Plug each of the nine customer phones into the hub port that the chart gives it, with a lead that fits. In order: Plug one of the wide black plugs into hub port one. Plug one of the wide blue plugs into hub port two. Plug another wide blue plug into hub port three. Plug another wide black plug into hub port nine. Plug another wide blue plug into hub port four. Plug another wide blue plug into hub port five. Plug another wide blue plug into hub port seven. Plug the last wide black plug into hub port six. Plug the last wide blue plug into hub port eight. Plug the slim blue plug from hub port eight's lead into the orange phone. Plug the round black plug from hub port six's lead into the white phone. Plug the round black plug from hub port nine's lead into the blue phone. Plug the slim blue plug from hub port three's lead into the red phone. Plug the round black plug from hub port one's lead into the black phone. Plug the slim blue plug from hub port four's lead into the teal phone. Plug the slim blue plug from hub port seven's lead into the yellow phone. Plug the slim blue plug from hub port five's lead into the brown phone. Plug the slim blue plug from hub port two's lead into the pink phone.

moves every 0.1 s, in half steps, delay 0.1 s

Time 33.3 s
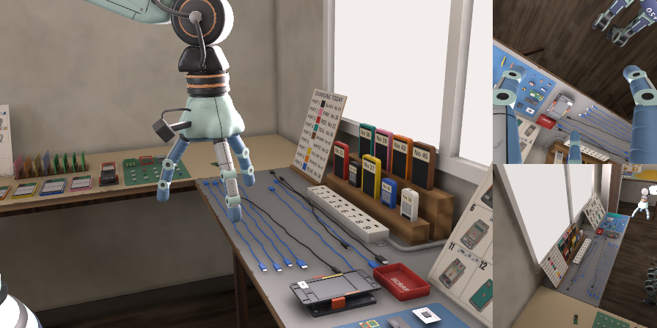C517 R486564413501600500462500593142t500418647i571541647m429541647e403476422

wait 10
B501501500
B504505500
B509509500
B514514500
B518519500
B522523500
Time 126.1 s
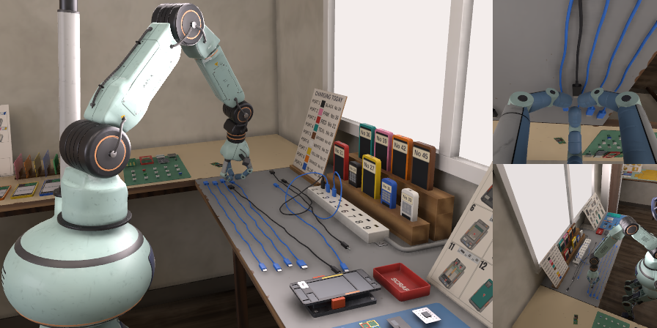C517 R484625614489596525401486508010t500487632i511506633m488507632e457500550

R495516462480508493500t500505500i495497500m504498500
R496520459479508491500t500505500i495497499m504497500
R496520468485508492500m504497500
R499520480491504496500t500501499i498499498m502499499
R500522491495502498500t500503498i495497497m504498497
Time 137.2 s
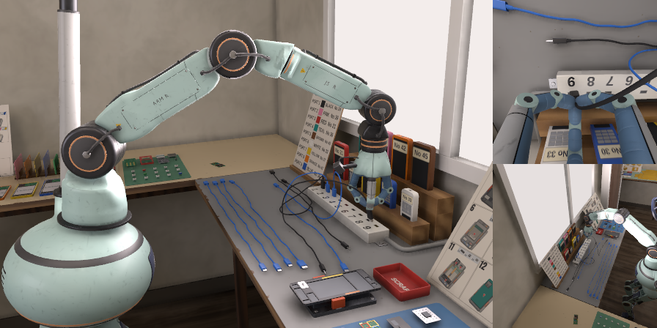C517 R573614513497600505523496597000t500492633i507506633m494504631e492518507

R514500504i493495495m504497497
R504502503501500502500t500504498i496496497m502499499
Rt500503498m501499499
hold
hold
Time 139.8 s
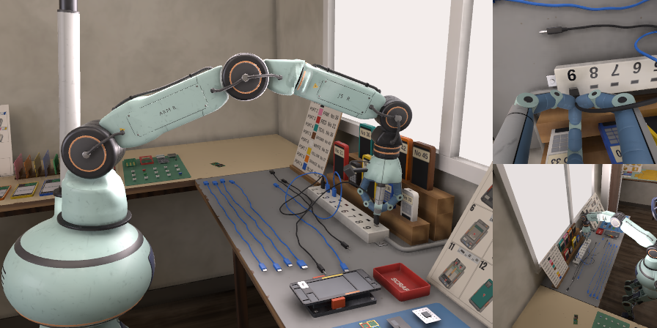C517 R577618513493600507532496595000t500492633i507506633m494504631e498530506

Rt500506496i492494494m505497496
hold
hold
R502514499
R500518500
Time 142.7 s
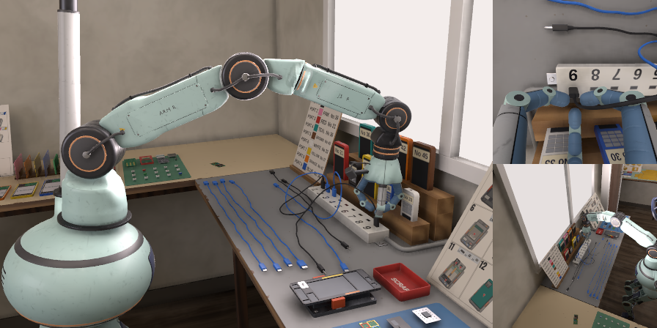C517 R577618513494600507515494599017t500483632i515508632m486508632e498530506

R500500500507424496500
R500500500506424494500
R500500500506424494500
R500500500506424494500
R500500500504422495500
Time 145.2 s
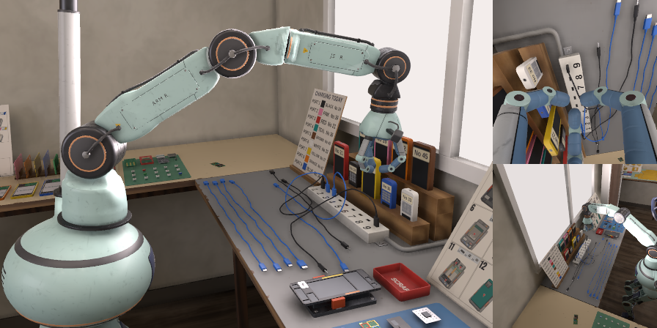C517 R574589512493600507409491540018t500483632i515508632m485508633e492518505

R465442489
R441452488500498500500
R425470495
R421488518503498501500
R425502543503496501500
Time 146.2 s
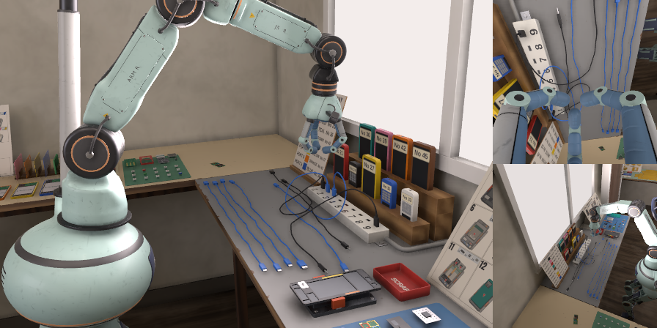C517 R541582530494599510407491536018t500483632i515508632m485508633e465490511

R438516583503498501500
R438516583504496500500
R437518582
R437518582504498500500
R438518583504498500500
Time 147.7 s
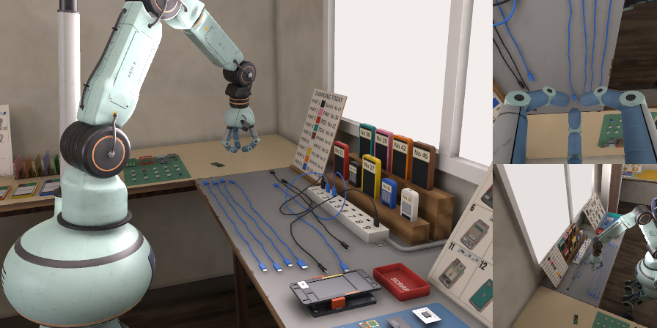C517 R489597599495598517404490528017t500483632i515508632m485508633e447485532

R443532576504498500500
R447546570505496502500
R453560564504496500500
R459570559504498500500
R465576549504498500500
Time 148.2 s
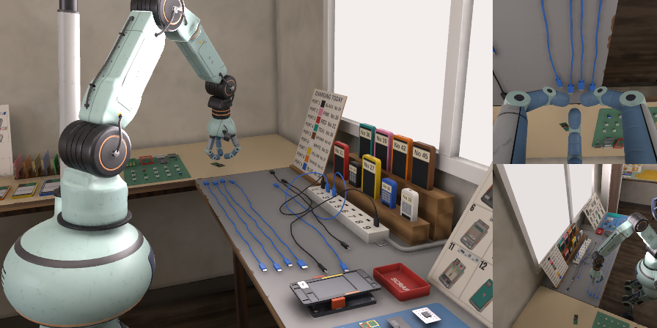C517 R474609619494598520404489525017t500483632i515508632m485508633e447491545

R471574538504498500500
R483558523
R492538511
R499518503
R500506500
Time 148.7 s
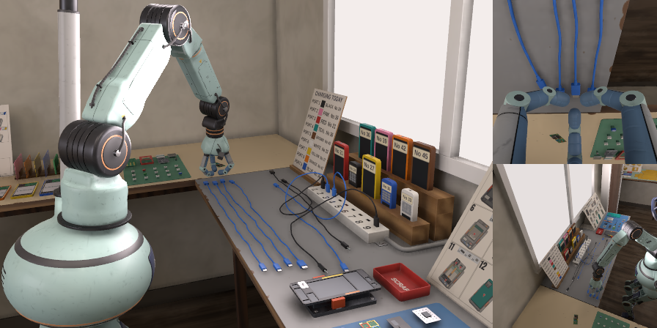C517 R468624626494597522403489524017t500483632i515508632m485508633e448500557

hold
hold
R501518497500498500500
R500534496
R499540498
R499538498
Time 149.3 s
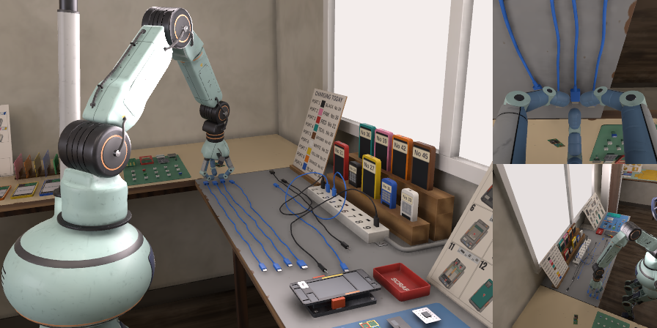C517 R468628626494597522403489523017t500483632i515508632m485508633e450502559

R499528498
R499518498500498500500
Rm500500501
Rm501500502
hold
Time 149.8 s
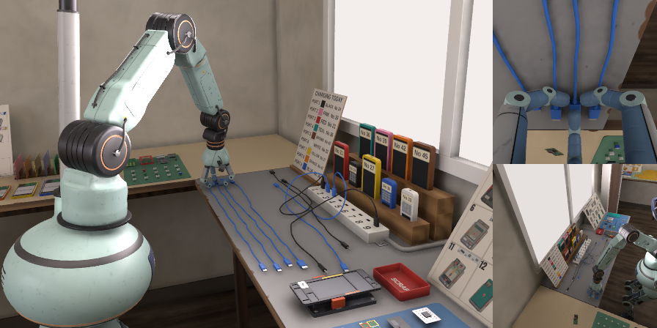C517 R468634626494597522403489522018t500483632i515508632m485508631e451505561

Rm501500503
R499510498t500505501i496498501m503499503
Rm503499502
R499512498t500505500i496498500
Rt500505499i495497499
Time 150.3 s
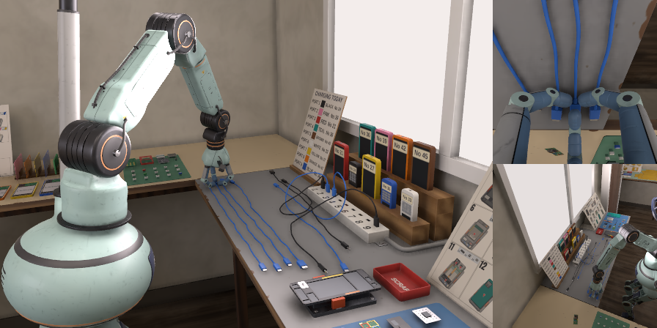C517 R468634626494597522403489522012t500488633i512507633m486508630e451505561

Rt500505500i497499500
Rt500500499i499500500
R499510498t500502498i497498498m500500501
Rt500504497i494496496m503498500
R499508498t500507496i492494494m505497498
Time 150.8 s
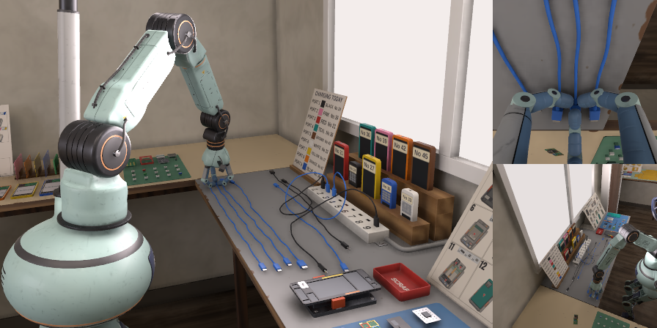C517 R468634625494597522403489522009t500489633i510507633m487507630e451505561

Ri492494494
R498504501
R499496503m502499501
R499486503i494495496
R500470500t500504498i495496496m500500501
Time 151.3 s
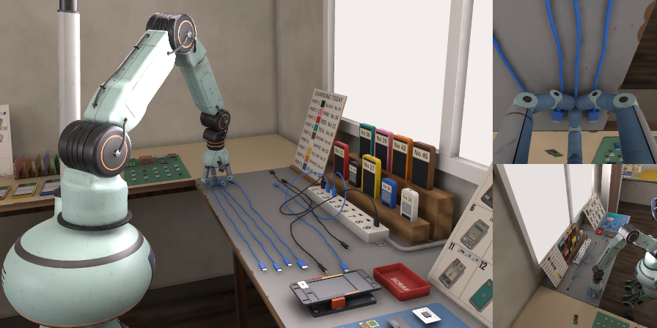C517 R468634625494597521403489522002t500492631i507506632m492505628e451505561

R499460498t500503499i496496498m499501502
R500458500i496496497
R500462500i495496497
R500476500t500504498m500500501
R500494500
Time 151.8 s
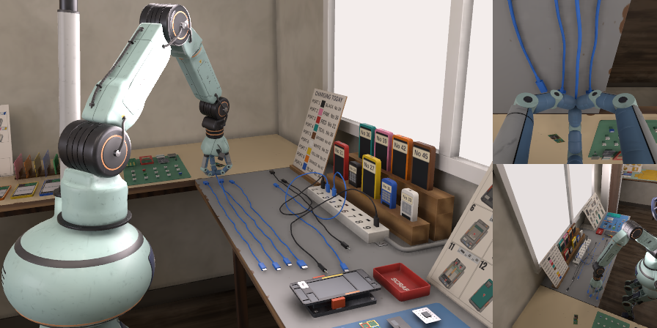C517 R468623625494597522403489522002t500492632i507506633m492505629e448500556

hold
hold
R506484494500504500500t500504497i494495496m501499500
R515466485500508500500
R535452472498514501500
R553444463496522500500
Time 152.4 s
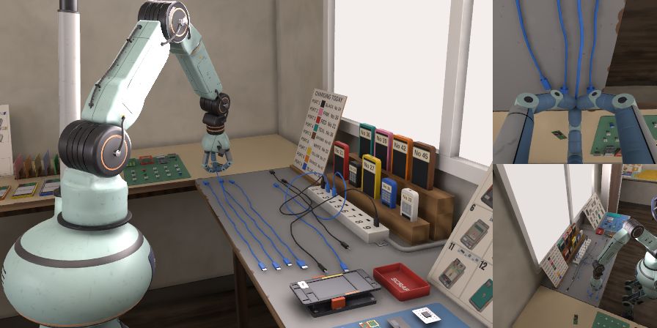C517 R469620624494597522404489525001t500493633i507506633m492505630e448497554

R569444456493530499500
R577450454491534500500t500505497i494494495m502499499
R581452452491536500500t500506496i493494494
R581454452491536500500i492493494m503498499
R581454452491536500500
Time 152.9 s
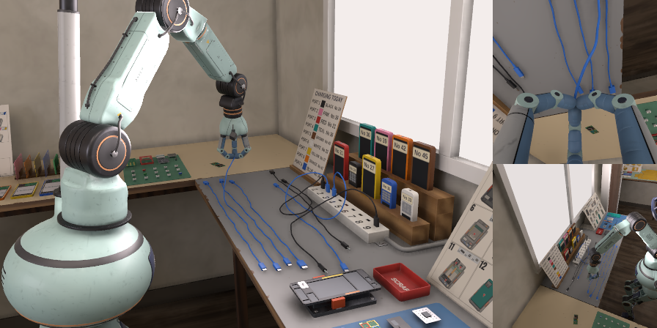C517 R488605612499599517414490551001t500493633i507506633m492504630e450491543

R580456450490536499500
R576464448493536499500t500507496m503498498
R573474442494538501500
R571484437494538501500
R568492432494538501500
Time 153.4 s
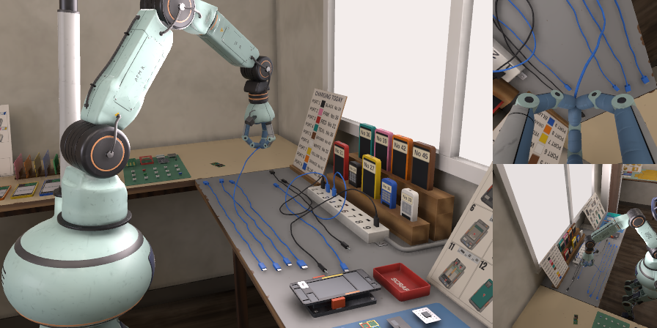C517 R510594597503599510438494578000t500493633i507506634m493504630e455490536

R565496431495536503500
R567496430495536503500
R565496431495538503500
R566496428495538503500
R567496430495536503500
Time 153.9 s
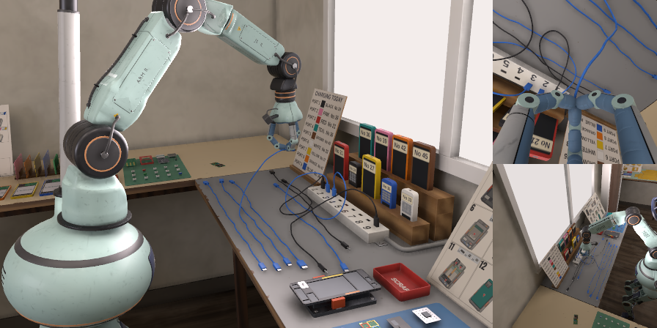C517 R529593578502600505470496595000t500493633i507506634m493504630e462493531

R565498431495536503500
R567500430496536502500
R569504429496534502500
R570510428498528501500
R573516429497524499500
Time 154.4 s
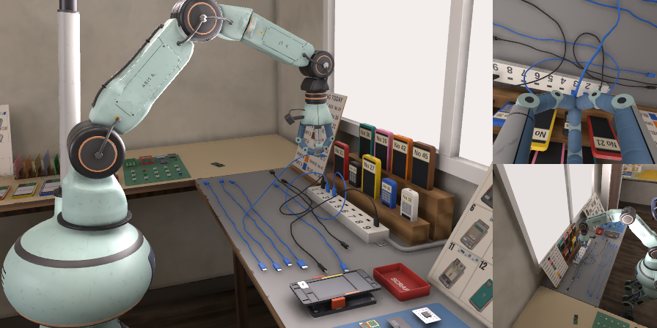C517 R548592558500600501503499600000t500493633i507506634m493504630e473499526

R570520433497522499500
R564526438499518498500
R548540454499512498500
R528554471499508498500
R517566484
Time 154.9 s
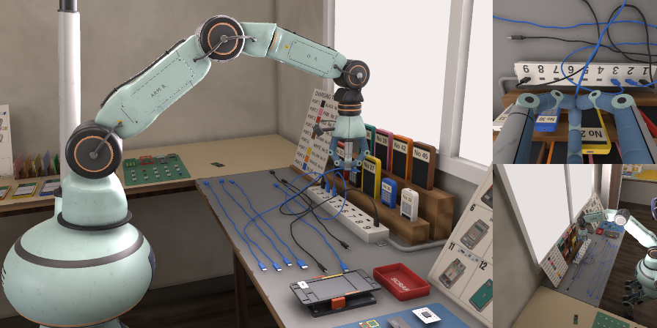C517 R565599541499600500522500598000t500493633i507507634m493504630e485511521

R507568492
R496562497500500500500
R482552501499500503500
R461530507498500508500
R440514514497500511500
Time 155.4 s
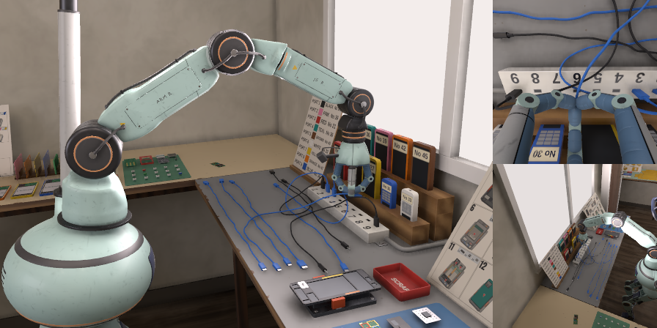C517 R566616539499600499524501597000t500493633i507507634m493504630e490518521

R433506523496498514500
R431504528495500516500
R434502538494500519500
R441502546495500521500
R458510541496500518500
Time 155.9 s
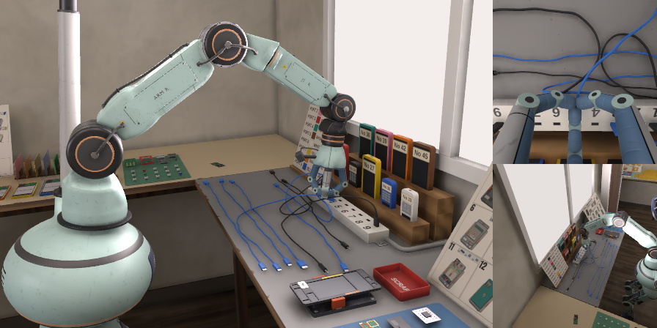C517 R548619546485599495523508597000t500493633i507507634m493504630e485513525

R478520530496500514500
R500530521498500508500
R517532511
R522518506503500494500
R521500505506500486500
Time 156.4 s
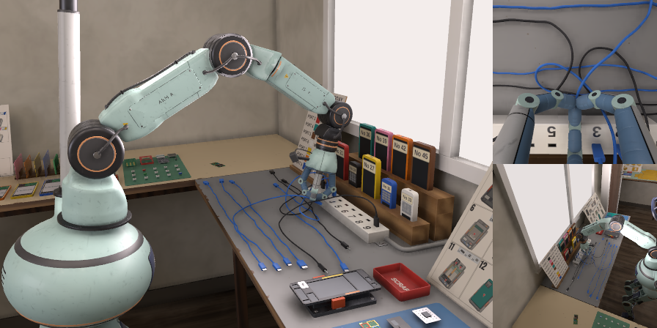C517 R543624553475597492522513597000t500493633i507507634m493504630e488520530

R518488504506500478500
R519484506507500471500
R517486507510500467500
R516490505511500465500t500505497i495494495m501500500
R514492504511500462500i495494496m500500501
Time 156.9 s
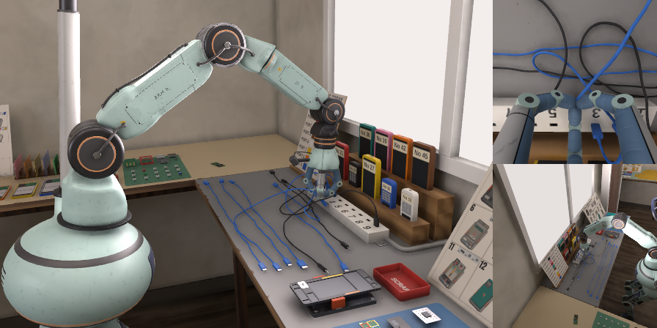C517 R549622555497600499523502597001t500493634i507507634m493504630e483512529

R512494505512500464500t500504497
R512496505510500467500
R511498503507500471500
R505500502505500484500
R500498500501500497500
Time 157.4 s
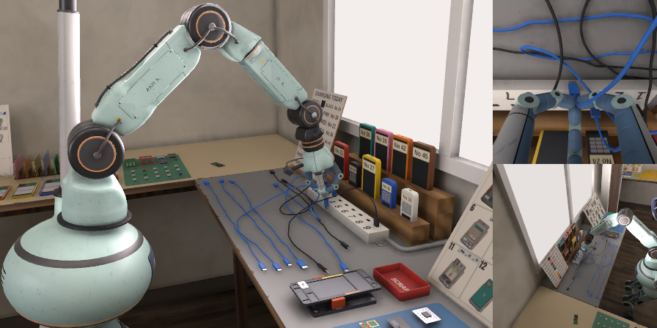C517 R553621556528596508521485597001t500493634i507507635m492505631e476502526

R497490499494500514500
R497480499492500527500t500505497m501499499
R505474502492500532500t500506496i494493494
R516468505495500532500i493493494m502499498
R532478512500500530500t500507496i492493493m503498498
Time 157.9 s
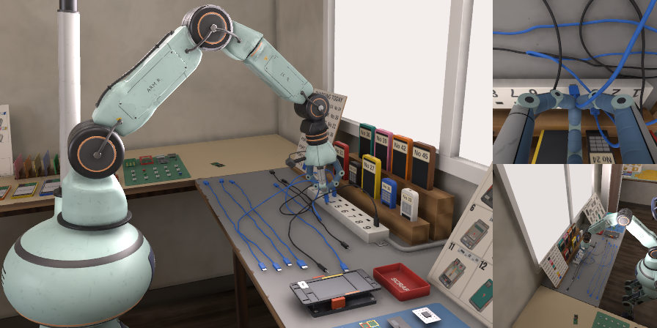C517 R553617556515599505523492597001t500493634i507507635m492504631e478504527

R544490515503500526500t500507496i492493493
R541498512504498520500t500507495i491492492m504497497
R528500510505498513500
R512500505t500506496i492493493m503498498
Rt500504497i495494495m501499499
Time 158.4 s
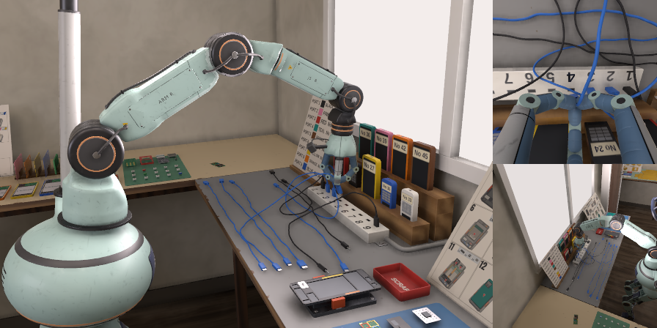C517 R561614559493600506523495597000t500494633i506506634m492505631e489520528

R500500500i495494496m501500500
hold
R500502500500502500500
R497504499498508501500
R495508498499514503500
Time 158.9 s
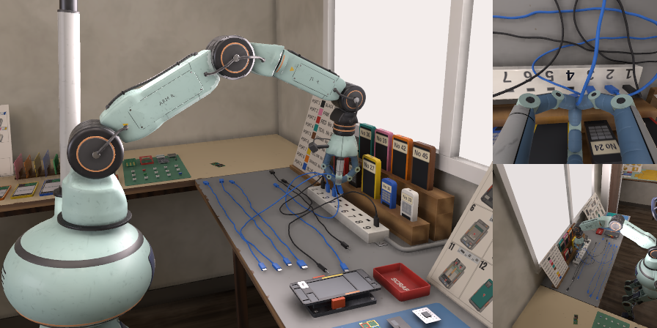C517 R562614559493600507524495597000t500494633i506506634m492505631e489521528

R495510498499518503500
R495510498499518503500
R497508499
R499506498
R500506500
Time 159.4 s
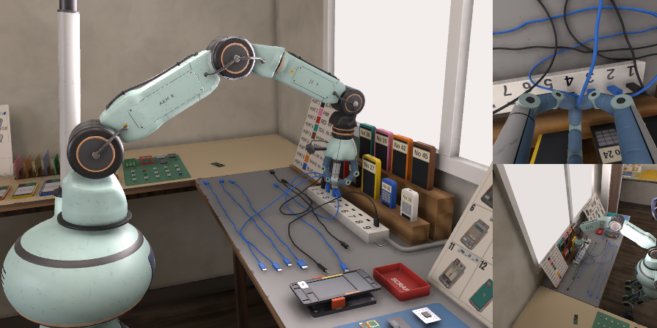C517 R560616559492599507536497593000t500494633i506506634m492505631e489521528

R500508500
R500508500
R500506500
R504504498i494494495m501499499
R508504498m502498498
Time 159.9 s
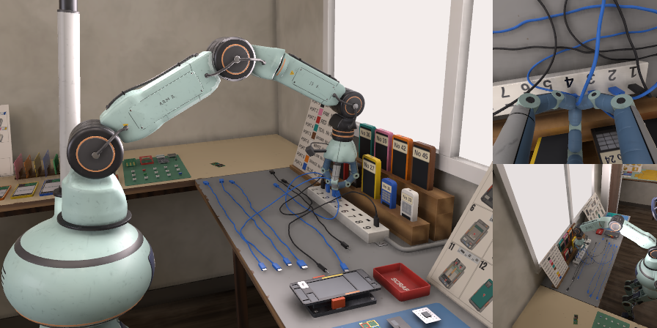C517 R560618559492599507536497593000t500494633i506506634m492505631e490521528

R510504497t500506496i493493494m503498498
R510504497i492493493
R510504497t500507496i492492493m504497497
R510506497i491492493
R506510499
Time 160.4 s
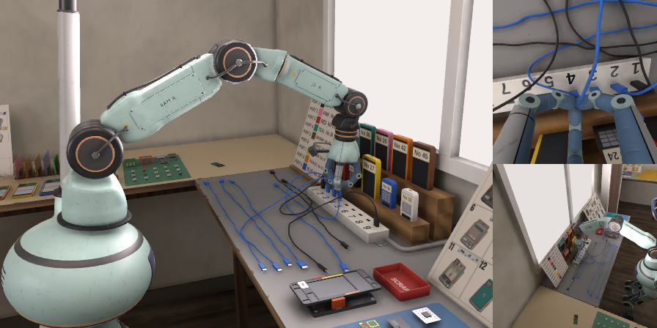C517 R562617558492599507536496593000t500494633i506506634m492505631e491523528

R503514501
R500514500
Rt500505497i494493495m502499499
hold
hold
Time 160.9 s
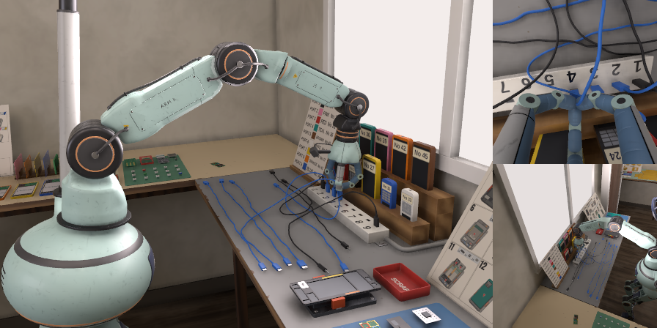C517 R563618558492599507536496593000t500494633i506507634m492505631e491524528

R500516500
R500520500
R500524500
R500522500
R500520500
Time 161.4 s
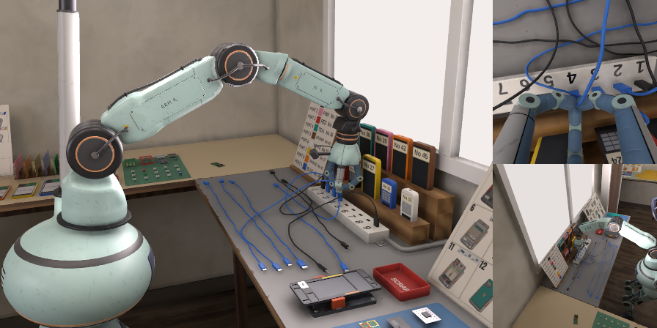C517 R563619558492599507536496593000t500494632i506507633m492505631e492525528

Ri493492495m503498498
Rt500506497i492492495m504497498
hold
hold
R501508502
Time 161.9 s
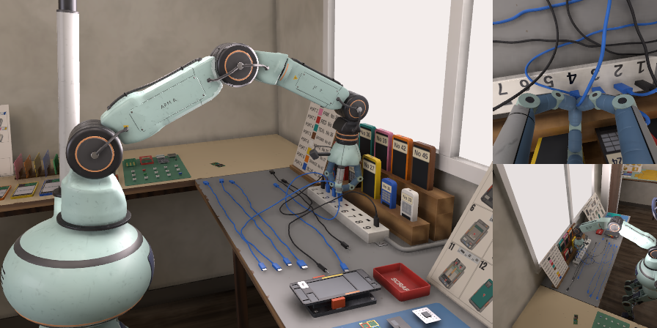C517 R563620558492599507536496593000t500494632i506507632m492505631e492525528

R499500503m504497497
R498500501t500503498i495494496m502499498
Rt500495499i503498498m497502500
Rt500490500i508501499m494504502
Rt500490500i509502499m494504502
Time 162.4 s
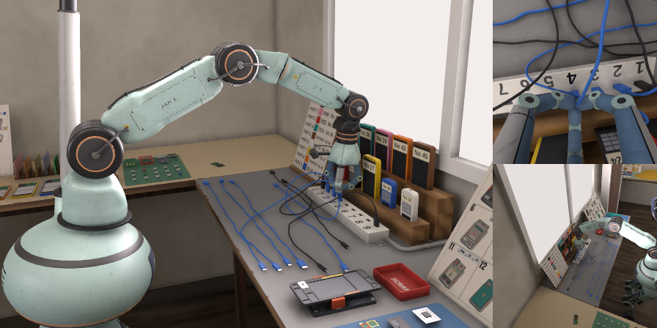C517 R563619558492599507536497593001t500493632i506506633m492505630e491525528

Rt500493501i508503501
Rt500498500i503502501m498501501
hold
Ri499500500
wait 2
R500484500t500502499i498499499m502498499
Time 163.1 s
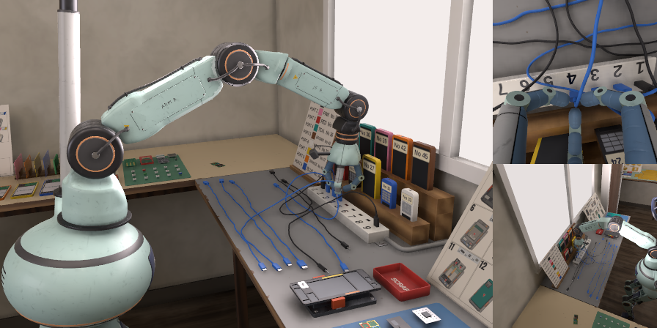C517 R563619558492599507536497593017t500483633i514508633m486508633e491525528

R500464500t500504498i496497497m505497497
R496438500499498498500t500501500i498499499m502499499
R489420497499494498500i501500501m499501501
R471418493499488498500
R452434487501482497500
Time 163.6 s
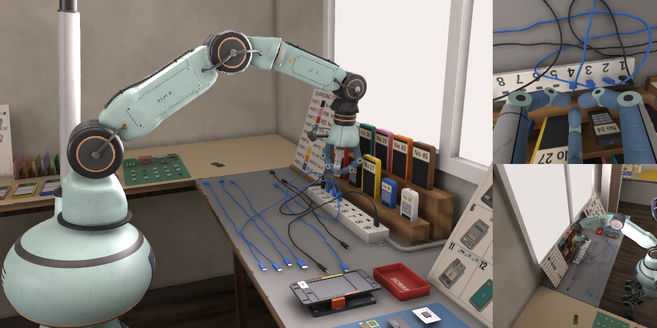C517 R561604558493600506533496594013t500485632i513507632m488507632e488518527

R432454487501474497500
R415476494500470496500
R415490519502468495500
R419498544503466496500
R424504561503466496500
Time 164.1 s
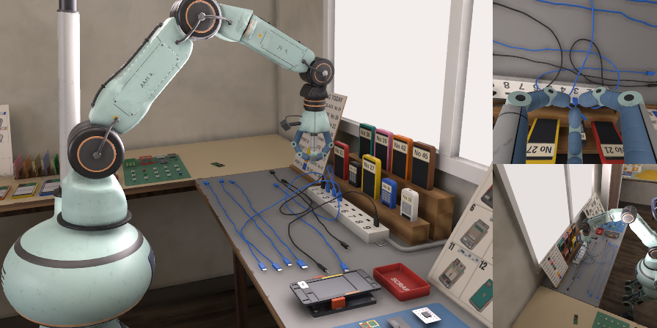C517 R541596559497600506507494600014t500485632i513507632m487508633e471497524

R428504573504468495500
R428504577504468495500
R430504576504466495500
R427506580504466495500
R427506580504466495500
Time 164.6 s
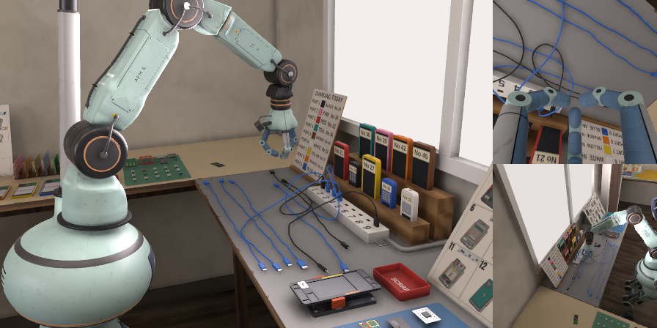C517 R520597579500600509474491596014t500485632i513507632m487508633e460491530

R428506577504466495500
R428506577506466494500
R428504577506466494500
R430504576504468495500
R431506578505468497500
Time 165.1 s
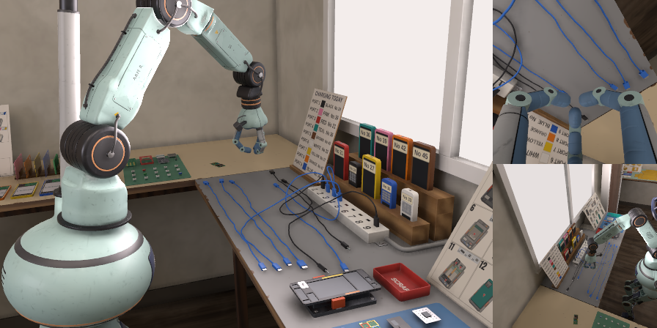C517 R500598601502599513445491583014t500485632i513507632m487508633e452489536

R430510576505466497500
R432522573507466496500
R439536567507468496500
R446556561507466496500
R452570553508468498500
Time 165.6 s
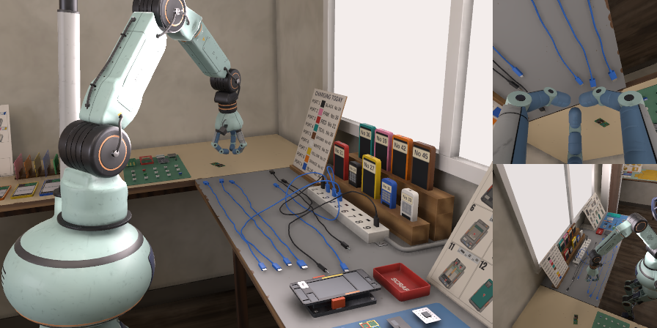C517 R482605621501598518421490561014t500485632i513507632m487508633e447492546

R458576545507472501500
R469572535506476499500
R479558520504484500500
R489540508503492501500
R497520504
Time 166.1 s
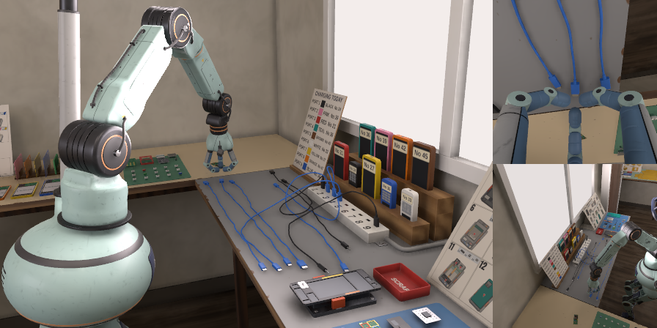C517 R472623631498598522410489541014t500485632i514507632m487508633e449501558

hold
hold
hold
R499516498
R499534498
R500540500
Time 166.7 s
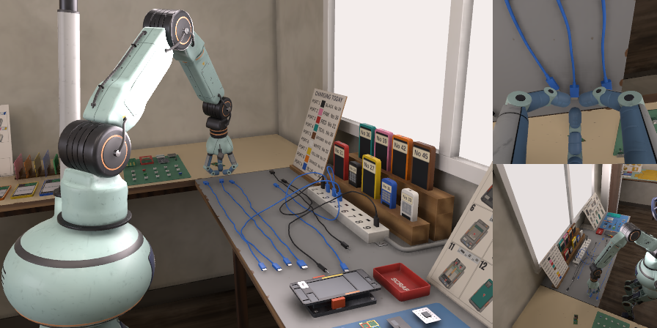C517 R472626631498597523409488541014t500485632i514507632m487508633e450503560

R500540500
R500528500
R500516500
R499512498m499500502
Rm498500503
